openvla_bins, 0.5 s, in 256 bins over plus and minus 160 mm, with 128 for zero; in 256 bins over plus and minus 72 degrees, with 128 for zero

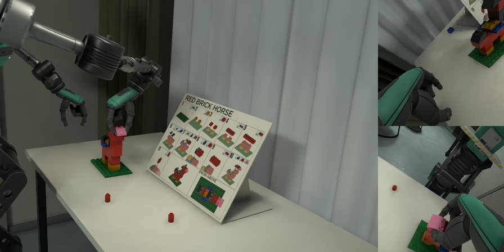R -224 11 1303, -6 96 27, -87 8 -49, 16, tips 15 25 124, 15 66 125, 7 45 63, -10 42 56, -22 42 51. L -435 -12 1535, -7 96 27, -95 2 -32, 28, tips 15 -17 124, 15 -77 125, 7 -44 74, -10 -40 66, -21 -39 60. Camera 537, 6 -96 -27

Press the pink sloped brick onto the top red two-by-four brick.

127 131 129 128 128 128 0 128 128 128 128 128 128 128 128 128 128 128 128 128 128 128 128 128 128 128 128 128 74 128 128 128 128 128 128 128 128 128 128 128 128 128 128 128
